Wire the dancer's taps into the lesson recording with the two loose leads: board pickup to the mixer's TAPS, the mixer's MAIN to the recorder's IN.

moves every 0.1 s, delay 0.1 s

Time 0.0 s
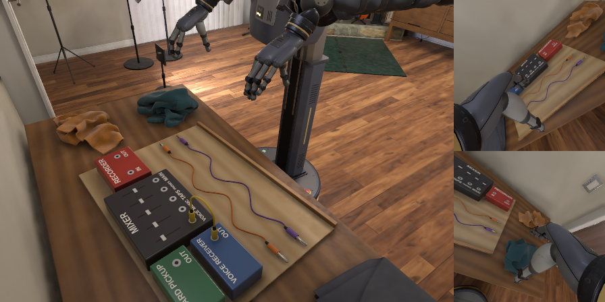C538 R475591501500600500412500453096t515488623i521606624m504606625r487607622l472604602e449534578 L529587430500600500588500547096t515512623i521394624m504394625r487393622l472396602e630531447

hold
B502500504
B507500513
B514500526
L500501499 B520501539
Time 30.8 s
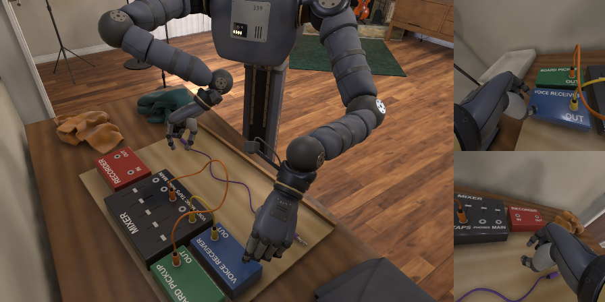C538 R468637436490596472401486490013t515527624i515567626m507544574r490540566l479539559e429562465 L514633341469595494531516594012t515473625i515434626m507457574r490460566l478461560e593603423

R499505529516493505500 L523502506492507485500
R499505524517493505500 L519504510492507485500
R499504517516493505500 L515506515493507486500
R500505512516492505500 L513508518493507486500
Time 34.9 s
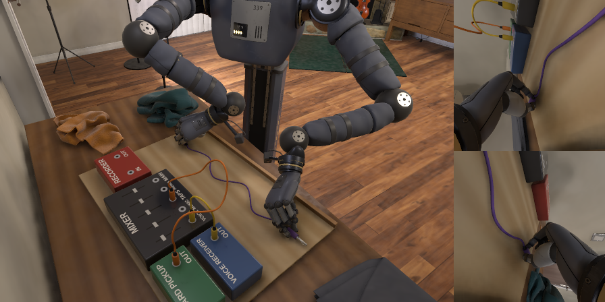C538 R468652459456576548422494437003t513534625i515560627m507544574r490540566l479539560e446567458 L540652368537576446578506562001t513465624i516442626m507457571r490460564l479460558e617605436

Rm500500497r500500497l501501497 Lt503482494m500500497l500500498
Rm500500497r500500497l501501497 Lm500500497r500500497l500500498
Rm500500497
Rm500500497r500500497l500500498 Lt506482494m500500497r500499497l500499498
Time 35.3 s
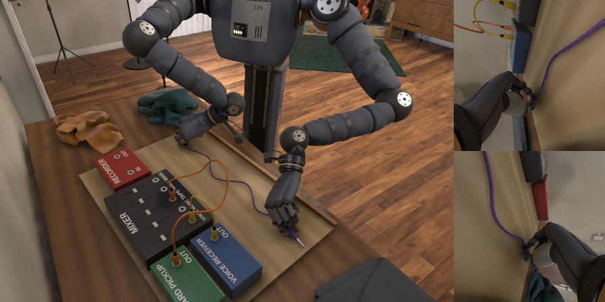C538 R468652459456576547422494438000t514536624i516559626m507544571r490540562l479540556e446567458 L541651368537576446578506562000t512464624i519443626m507457568r490460560l479461555e617604436

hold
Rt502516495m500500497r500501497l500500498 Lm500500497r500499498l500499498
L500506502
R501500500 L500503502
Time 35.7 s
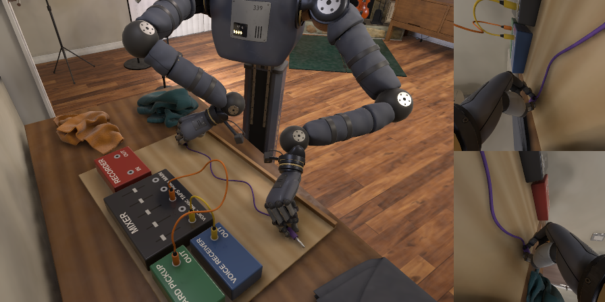C538 R468652459456576547422494438000t514536624i516559626m507544568r490540559l479540554e446567458 L541651368537576446578507562000t512464624i519442626m507457565r490459558l479460553e617604436

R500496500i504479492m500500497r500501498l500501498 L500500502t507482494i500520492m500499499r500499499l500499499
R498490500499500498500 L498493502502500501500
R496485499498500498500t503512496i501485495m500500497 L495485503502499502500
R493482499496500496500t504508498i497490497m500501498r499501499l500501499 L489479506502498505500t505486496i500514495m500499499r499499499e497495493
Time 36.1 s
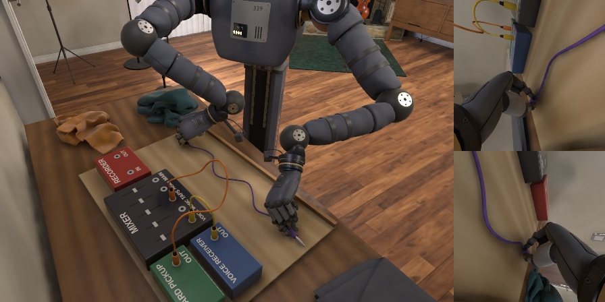C538 R467650459457577547422495438000t512536624i520557626m507544564r490541557l478541552e444565458 L540650368536577447578506562001t514465624i518443626m507456563r490458557l478459551e617604435

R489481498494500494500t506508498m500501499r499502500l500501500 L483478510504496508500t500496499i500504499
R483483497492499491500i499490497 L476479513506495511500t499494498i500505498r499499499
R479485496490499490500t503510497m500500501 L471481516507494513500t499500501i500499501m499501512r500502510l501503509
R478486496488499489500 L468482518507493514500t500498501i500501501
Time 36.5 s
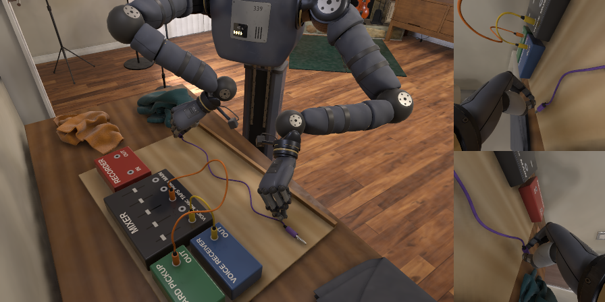C538 R464643458462583541422495438002t514534625i516558626m507545562r490542556l478542551e435557461 L535642372532582453575509566000t516460623i517449625m507455562r490458556l478458551e615604433

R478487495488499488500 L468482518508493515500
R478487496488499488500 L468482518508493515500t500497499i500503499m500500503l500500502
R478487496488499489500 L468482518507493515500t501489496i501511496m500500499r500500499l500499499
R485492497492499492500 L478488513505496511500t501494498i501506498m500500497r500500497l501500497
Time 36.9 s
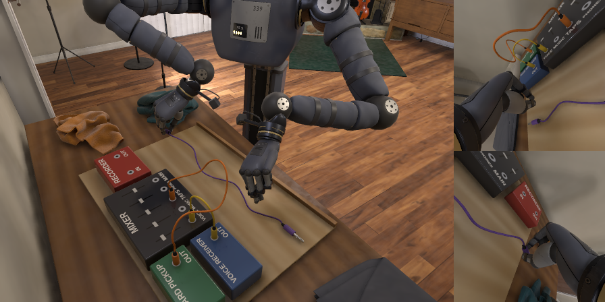C538 R454637455478595523422498437002t515534625i516558626m507545563r490543557l478542551e419548474 L519634381515593467564517575000t515460625i517448626m506456574r490460566l479461560e605609432

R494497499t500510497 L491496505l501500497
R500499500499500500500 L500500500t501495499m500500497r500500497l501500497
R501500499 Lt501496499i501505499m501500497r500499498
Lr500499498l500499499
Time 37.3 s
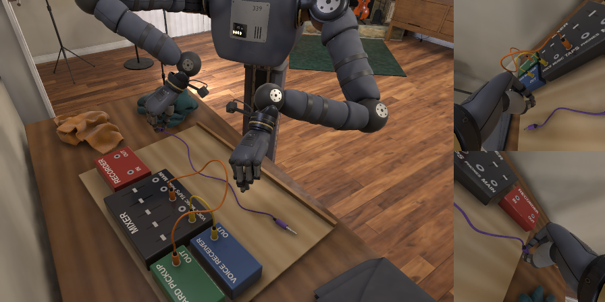C538 R450635454485598516423498436002t514534625i516558626m507545563r490543557l478542551e412545481 L513631385507596472559519578000t515459624i517448626m506456571r490460563l479461557e601611432

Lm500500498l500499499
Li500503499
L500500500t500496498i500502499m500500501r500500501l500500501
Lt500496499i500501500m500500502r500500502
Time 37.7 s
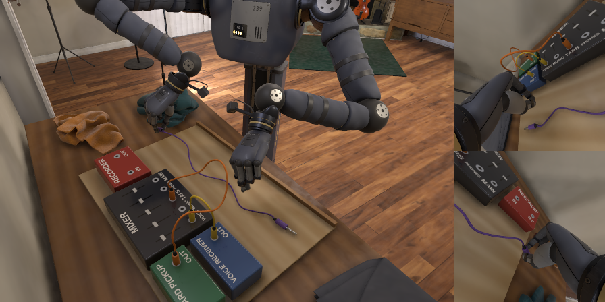C538 R450635454484598515423498436002t514534625i516558626m507545563r490543557l478542551e412545481 L513631385507596472559519578000t515460625i517450625m506456568r490459561l479460555e601611432

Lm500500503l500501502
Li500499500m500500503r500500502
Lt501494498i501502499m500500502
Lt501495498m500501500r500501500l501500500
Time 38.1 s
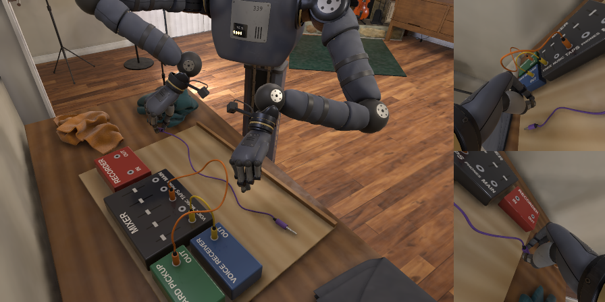C538 R450635454484598516423498436002t514534625i516558626m507545563r490543557l478542551e412545481 L513631385507596472559519578000t514461625i517449625m506456571r490459563l478461557e601611432

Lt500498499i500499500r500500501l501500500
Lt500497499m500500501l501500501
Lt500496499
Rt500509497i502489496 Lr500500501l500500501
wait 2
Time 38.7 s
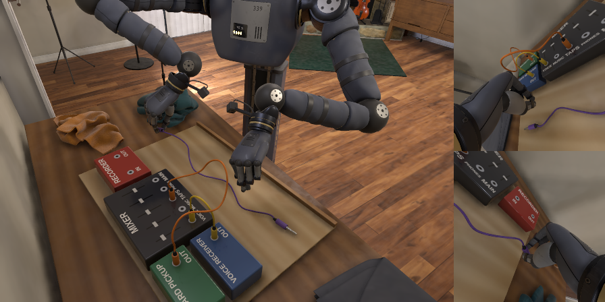C538 R450635454484598516423498436002t514534625i516558626m507545563r490543557l478542551e412545481 L513631385507596472559519578000t514461625i517450625m506456573r490459564l479461558e601611432

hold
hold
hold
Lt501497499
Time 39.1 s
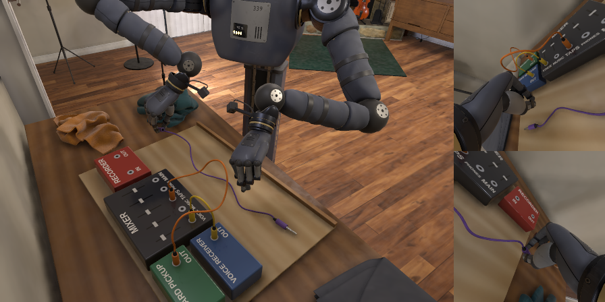C538 R450635454484598516423498436003t513533624i516557626m507545563r490543557l478542551e412545481 L513631385507596472559519578000t514461625i517450625m506456573r490459565l479461558e601611432

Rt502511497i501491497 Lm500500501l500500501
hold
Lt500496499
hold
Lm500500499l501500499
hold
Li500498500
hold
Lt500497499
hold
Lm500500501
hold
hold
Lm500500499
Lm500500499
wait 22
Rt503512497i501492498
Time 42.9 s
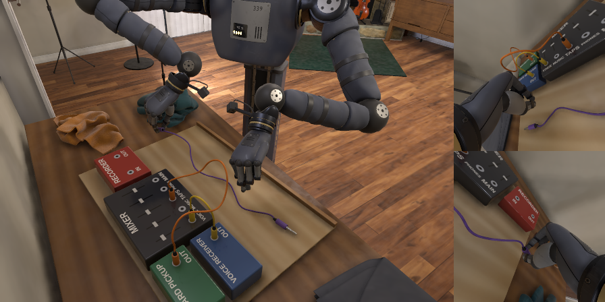C538 R450635454484598516423498436002t513533624i516557626m507545563r490543557l478542551e412545481 L513631385507596472559519578000t514462625i518450625m506456573r490459565l479461558e601611432

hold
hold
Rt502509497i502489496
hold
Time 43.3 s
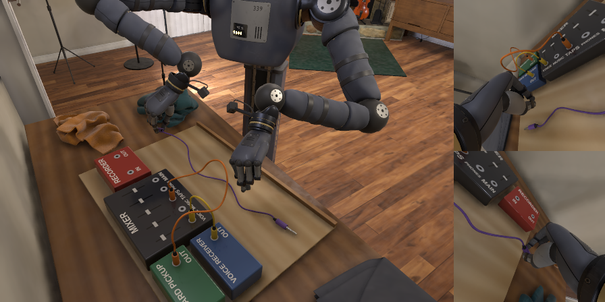C538 R450635454484598516423498436002t514535624i515559627m507545563r490543557l478542551e412545481 L513631385507596472559519578000t514462625i518450625m506456573r490459565l479461558e601611432

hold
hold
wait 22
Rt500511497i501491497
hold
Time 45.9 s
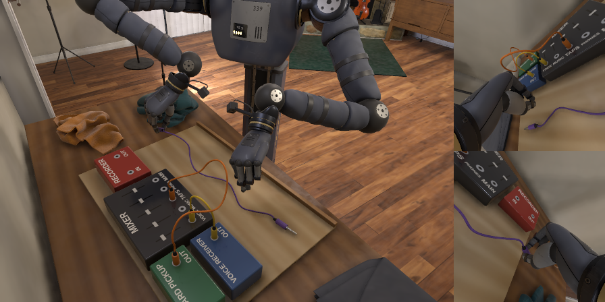C538 R450635454484598516423498436002t514534624i516557626m507545563r490543557l478542551e412545481 L513631385507596472559519578000t514462625i518450625m506456573r490459565l479461558e601611432

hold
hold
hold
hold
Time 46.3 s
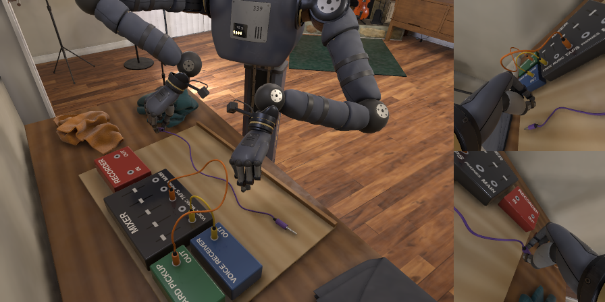C538 R450635454484598516423498436002t512534624i516558626m507545563r490543557l478542551e412545481 L513631385507596472559519578000t514462625i518450625m506456573r490459565l479461558e601611432

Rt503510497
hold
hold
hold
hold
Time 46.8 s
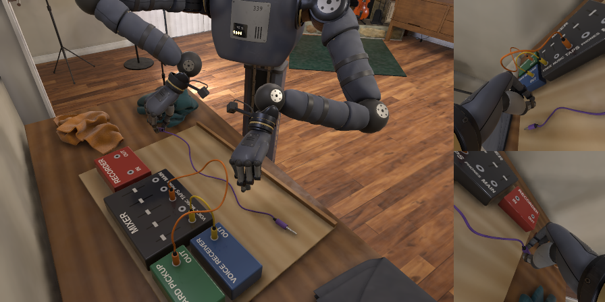C538 R450635454484598516423498436002t513534624i516558626m507545563r490543557l478542551e412545481 L513631385507596472559519578000t514462625i518450625m506456573r490459565l479461558e601611432

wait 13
L503502499499500498500i500497501
L506504498498501496500t500503499i499492501m500500501l500500501
L511508496497501493500t500511500i498483502r500500501
L515511494496502491500t500514500i498481501
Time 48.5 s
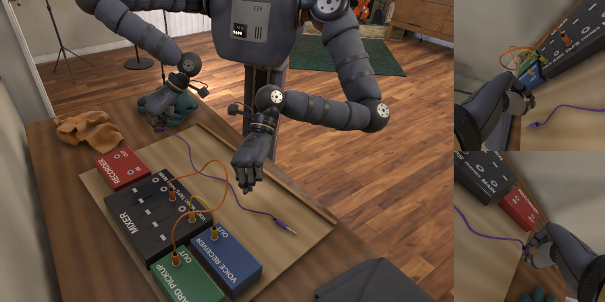C538 R450635454484598516423498436002t513534624i516558626m507545563r490543557l478542551e412545481 L515632384511595470560518578000t514462624i517447626m506456573r490459565l479461559e602610432

L519515493495502488500i498483500m500500501
L522517492494502486500i499493498
L523518491493503485500t501501500i500499498
L523517490493503485500i500501499
